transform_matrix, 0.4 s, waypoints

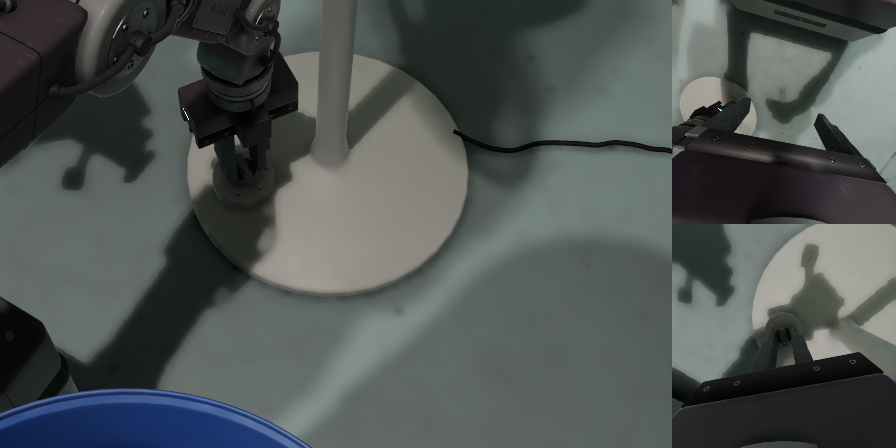R 522 -179 66, 0 0 -100, 85 -53 0, 24. L 407 0 300, 0 0 -100, 0 100 0, 110. Camera 17 -549 1095, 42 21 -88, 51 -86 4
right matrix: 0.532 0.847 -0.001 0.522 0.847 -0.532 0.000 -0.179 -0.001 -0.001 -1.000 0.066; gripper: 0.024
left matrix: -1.000 0.000 -0.002 0.407 0.000 1.000 0.001 0.000 0.002 0.001 -1.000 0.300; gripper: 0.110

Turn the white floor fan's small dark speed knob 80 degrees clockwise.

right matrix: 0.528 0.849 0.006 0.521 0.849 -0.528 -0.001 -0.179 0.002 0.005 -1.000 0.080; gripper: 0.050
left matrix: -1.000 0.000 -0.001 0.407 0.000 1.000 0.001 0.000 0.001 0.001 -1.000 0.300
